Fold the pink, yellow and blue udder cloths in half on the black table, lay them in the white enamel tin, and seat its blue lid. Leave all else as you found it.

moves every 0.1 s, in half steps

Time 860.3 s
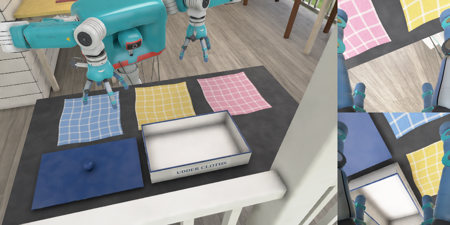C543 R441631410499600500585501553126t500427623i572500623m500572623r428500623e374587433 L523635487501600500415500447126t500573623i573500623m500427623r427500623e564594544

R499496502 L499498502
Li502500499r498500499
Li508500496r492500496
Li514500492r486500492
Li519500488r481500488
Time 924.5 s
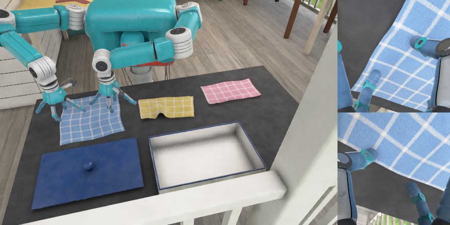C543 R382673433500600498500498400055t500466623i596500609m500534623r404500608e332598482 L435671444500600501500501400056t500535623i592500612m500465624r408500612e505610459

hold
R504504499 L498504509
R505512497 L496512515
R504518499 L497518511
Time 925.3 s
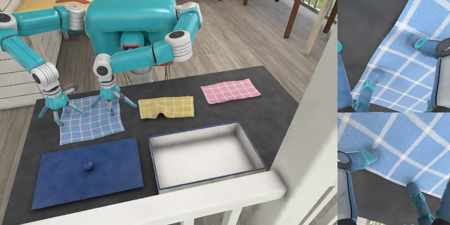C543 R383679432500600498500498400055t500466623i596500609m500534623r404500608e333601480 L435678446500600502500502400056t500535623i592500612m500465624r408500612e504613459

R500508502 L500506502
R500506502 L500506502
R500504500 L500504502
L500504502
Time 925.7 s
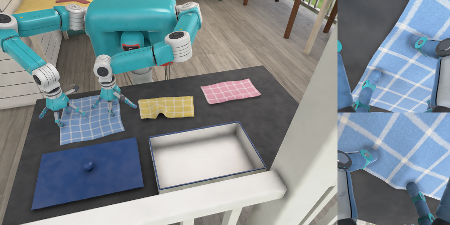C543 R383680432500600498500498400055t500466623i596500609m500534623r404500608e334602480 L435678446500600501500501400056t500535623i592500612m500466623r408500612e504614459

Rm500501500
hold
hold
Lt500484501
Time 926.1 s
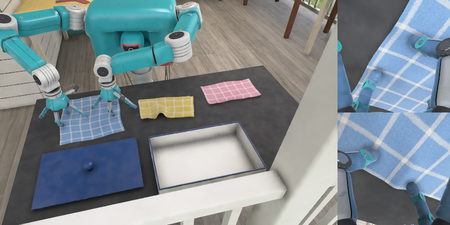C543 R383680432500600499500499400055t500466623i596500609m500534623r404500608e334602480 L435678446500600501500501400056t500535623i592500612m500465623r408500612e504614459

Rt500499501 Lt500487503
Lt500485501
R500504502 L500508508502500500500t500480497
Lt500477495
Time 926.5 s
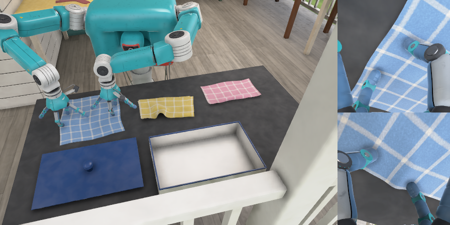C543 R383680432500600499500499400055t500466623i596500609m500534623r404500608e334602480 L434678445500600499500499400045t500524626i592500612m500465624r408500612e504613459

Lt500477494
Rm500501500 Lt500481494
Lt500487495
Lm500499500
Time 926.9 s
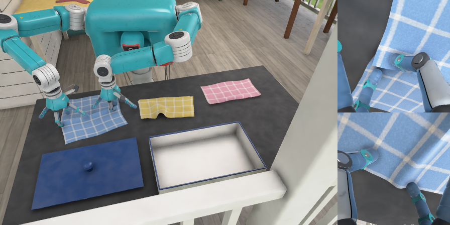C543 R383680432500600499501499400056t500466623i596500609m500535623r404500608e334602480 L434679446500600501500501400021t500502620i592500612m500468622r408500612e504614459

hold
hold
hold
Rt500516501
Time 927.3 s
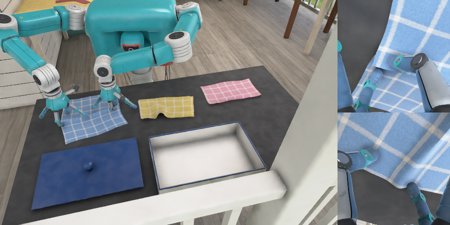C543 R383680432500600499501499400055t500466623i596500609m500535623r404500608e334602480 L434679446500600501500501400019t500501620i592500612m500468622r408500612e504614459

Rt500513503
Rt500515501
Rt500520497
Rt500523495
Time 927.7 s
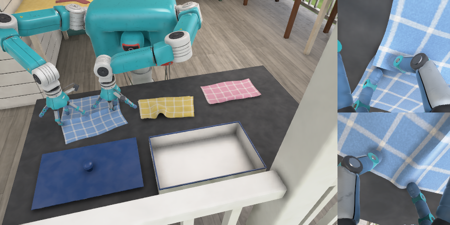C543 R383679433500600500501500400047t500475627i596500609m500535623r404500608e334601480 L434679446500600501500501400019t500501620i592500612m500469622r408500612e504614459

Rt500524494
Rt500522493
hold
hold
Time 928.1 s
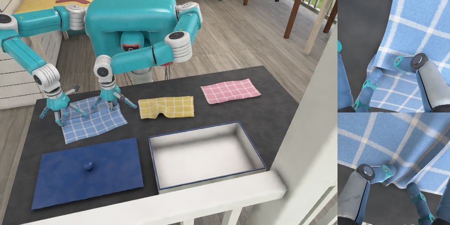C543 R384680433500600499501499400026t500495622i596500609m500535623r404500608e334602480 L434679446500600501500501400019t500501619i592500612m500469622r408500612e504614459

hold
hold
hold
Rm500501501
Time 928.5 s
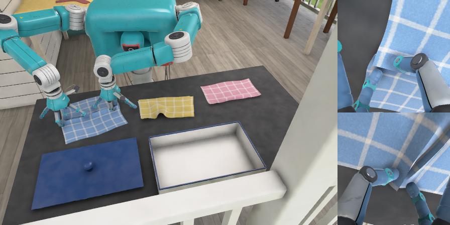C543 R384680432500600498501498400021t500499620i596500609m500533622r404500608e334602480 L434679446500600501500501400019t500501619i592500612m500468622r408500612e504614459

hold
Rt500497504m500497501 Lt500503504i505500496m500502501
R496498501t500498504 L500498500t500502504m500503501
R496496501t500500503m500496501 L500496500t500500502
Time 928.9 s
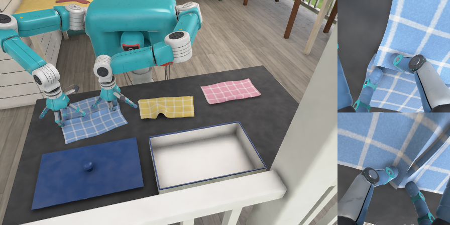C543 R383680432500600498501498400020t500499622i596500609m500532623r404500608e333602480 L434679446500600501500501400020t500502622i595500610m500469623r408500612e504614459

Rt500503501m500495500 Lt500497501m500504501
Rm500495500 Lm500505500
Rm500495500
Rm500495500 Lm500506500
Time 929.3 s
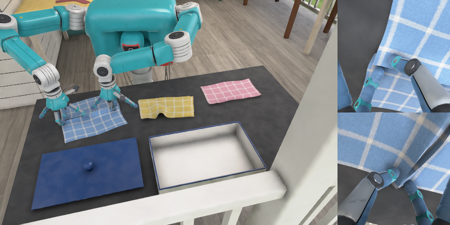C543 R383680432500600498500498400014t500501623i596500609m500528624r404500608e333602480 L434678446500600501500501400015t500500624i596500609m500472623r408500612e504614459

Rm500494500 Lm500506500
Rm500494500 L500500502m500506500
Rm500493500 Lm500507499
Rm500493499 Lm500507499
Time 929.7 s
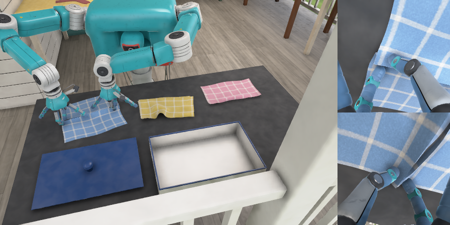C543 R383680432500600498500498400011t500501623i596500609m500525625r404500608e333602480 L434678446500600501500501400012t500500624i596500609m500475624r407500612e504614459

Rm500496498 Lt500496498m500507498
Rt500506496i499500501m500488495r502500501 Lt500491494i498500502m500514494r498500499
Rt500511493i496500503m500482492r505500504 Lt500486491i495500504m500520490r501500501
Rt500514491i495500504m500479490r505500504 Lt500488492i493500506m500518491r504500503
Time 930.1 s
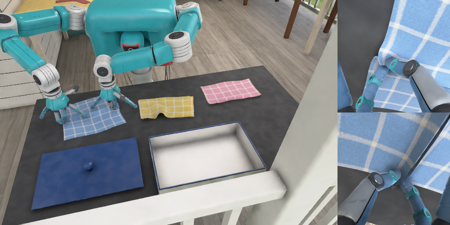C543 R383680432500600498500498400002t500503622i594500611m500518622r407500611e333602480 L434678446500600501500501400001t500496621i593500612m500481621r407500612e504614459

R500498502t500512492i495500504m500483492r505500504 Lr506500505
Ri495500504r505500504 Li495500504
R500496500i495500504r506500504 L500498502i495500503r505500504
R500488500i494500504r506500504 L502490501i496500503
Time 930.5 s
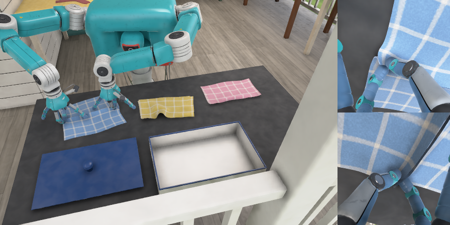C543 R383680432500600498500498400001t500504622i588500615m500518622r413500615e333602480 L434678446500600501500501400001t500495621i586500617m500481621r413500616e504614459

R499480504i494500504r506500504 L502480500500498500500
R498468511500498500500i494500504r506500503 L501470496i496500502
R497460515500496500500i495500503r506500503 L502460491500496500500i499500501
R496458517500496500500r506500503 L503456489500496500500i499500500
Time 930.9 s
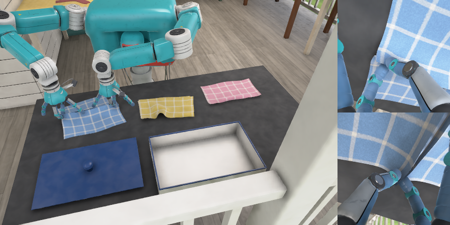C543 R383673434500600498502498400001t500504622i581500620m500518622r420500619e332599482 L435672444500600501502501400000t500495621i584500618m500482621r416500618e504611459

R496458517502496500500e492472516 L503458489500496500500i498500501
R499472513502496500500i498500501r503500502e498480509 L502472493i498500501
Rr503500501e499496502 Li497500502
Rr502500501 Li497500502
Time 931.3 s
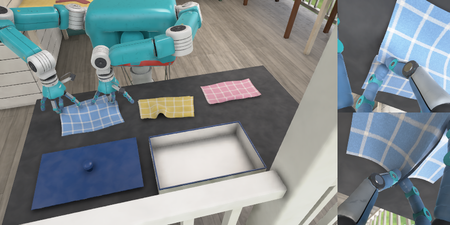C543 R382669436500600499504499400001t500504622i579500620m500518622r424500621e331595484 L435667443500600501503501400000t500495621i581500620m500482621r416500618e505608459

Ri499500500 Li498500501
hold
Ri498500501
R497486513500498500500i497500501 L497486515498496500500i499500500
R490466537500496500500 L492466537498494500500
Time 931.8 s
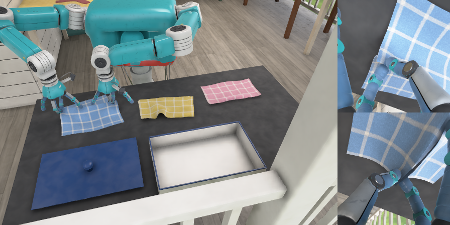C543 R382668437500600499505499400001t500504622i577500621m500518622r425500622e330595485 L435667444500600501505501400000t500495621i579500621m500482621r416500619e505607459

R487448557500492500500 L489448556500492500500i498500501
R485438567500492500500 L488438569500490500500i497500501
R484438570500492502500 L486436571500492500500
R484436570502494501500 L486436571500494500500
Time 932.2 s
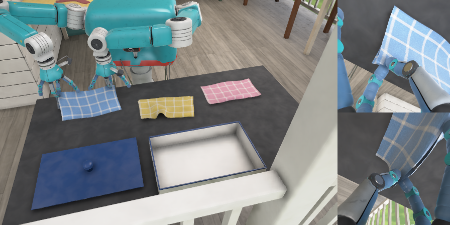C543 R379656450500600499510499401001t500504622i575500622m500518622r425500622e323589495 L433655457500600500511500401000t500495621i576500622m500482621r416500619e504599460

R485444567502496500500 L487444567500496500500
R488454562500496500500 L488454562
R490468552 L490468554500498500500
R493484539 L491484541
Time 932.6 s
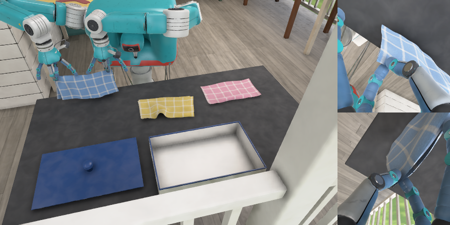C543 R376646463500600499513499401001t500504622i575500622m500518622r425500622e318586506 L430645470500600499513499401000t500495621i575500622m500482621r416500619e501592463

R497502515e497496511 L497502515
R504520483502500500500e508500484 L504520483
R510530456 L510532456
R513536443 L513536441
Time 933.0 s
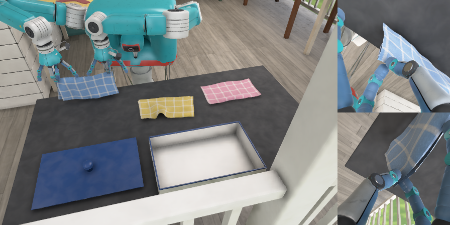C543 R377650461500600500513500401001t500504622i575500622m500518622r425500622e319586503 L430649468500600500513500401000t500495621i575500622m500482621r416500619e502594462

R512538439 L512538438
R512540439 L514540439
R512544439 L514544439
R513546441 L513546441
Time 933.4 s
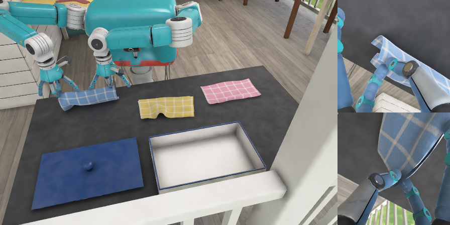C543 R380660448500600501513501401001t500504622i575500622m500518622r425500622e325591492 L433658454500600500513500401000t500495621i575500622m500482621r416500619e505601460

R513546443 L511548444
R512546446e531522460 L512548446
R510544448 L513544450
R511538452 L511538452
